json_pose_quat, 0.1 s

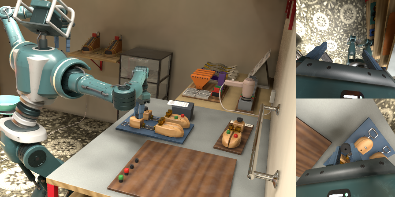R 320 -369 114, 0 0 -100, 16 99 0, 31. L 301 288 316, 0 0 -100, 0 -100 0, 110. Base. Camera -756 -1481 728, 68 66 -32, 72 -69 7
{"right": {"position": [0.320, -0.369, 0.114], "rotation": [0.002, -0.079, -0.997, 0.002], "gripper": 0.031}, "left": {"position": [0.301, 0.288, 0.316], "rotation": [0.000, -1.000, 0.000, 0.000], "gripper": 0.110}, "base": [0.000, 0.000, 0.000]}

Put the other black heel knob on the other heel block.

{"right": {"position": [0.354, -0.325, 0.114], "rotation": [-0.003, 0.087, -0.996, 0.001], "gripper": 0.024}}
